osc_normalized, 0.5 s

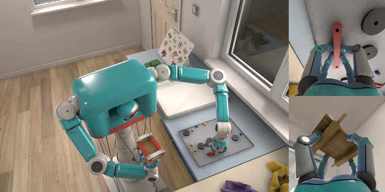R 384 -1 303, -1 0 100, 100 0 1, 93, tips 0 -53 123, 39 0 123, 0 53 123, -41 0 124. L 423 429 16, 0 0 -100, -80 -60 -1, 24, tips 0 19 123, 18 0 123, 0 -18 123, -18 0 123. Base. Camera 919 -254 1203, -66 31 -68, 48 88 -6

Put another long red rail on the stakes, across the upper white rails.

[0.000, 0.000, 0.000, 0.000, 0.000, 0.000, -0.24, 0.000, 0.000, 0.000, 0.000, 0.000, 0.000, 0.000, 0.000, 0.000, 0.000, 0.000, 0.000, -0.005, -0.064, 0.394, -0.001, 0.001, -0.055, 0.88, 0.000, -0.011, -0.001, -0.014, 0.000, -0.007, 0.000, 0.007, -0.003, 0.019, 0.000, -0.007, 0.000, 0.000, 0.000]
